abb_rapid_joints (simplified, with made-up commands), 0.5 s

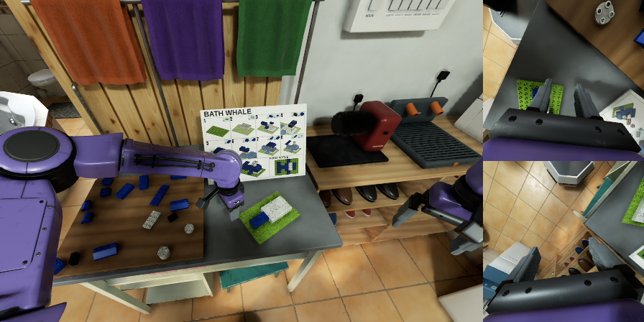R joints 151 96 52 128 43 144 -171, 350 -376 237, 0 0 -100, 50 86 0, 94. L joints 111 25 59 103 -53 -77 38, 468 69 79, 0 0 -100, 80 60 0, 44. Torso joints 760. Base. Camera 132 6 639, 71 5 -70, 7 -100 0
T_ROB_R: MoveAbsJ [151.2,95.7,51.7,128.2,43.3,144.3,-170.7], v10, fine, tool0;
T_ROB_R: g_MoveTo 94.0;
T_ROB_L: MoveAbsJ [111.3,25.2,58.7,102.8,-52.9,-76.9,37.8], v10, fine, tool0;
T_ROB_L: g_MoveTo 44.4;
Set_torso [759.5];
Set_base [0.0,0.0,0.0];

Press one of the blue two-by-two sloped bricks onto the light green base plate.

T_ROB_R: MoveAbsJ [151.1,95.7,51.7,128.2,43.2,144.3,-170.7], v10, fine, tool0;
T_ROB_L: MoveAbsJ [116.1,50.7,53.2,113.8,-57.2,-82.3,20.7], v300, fine, tool0;
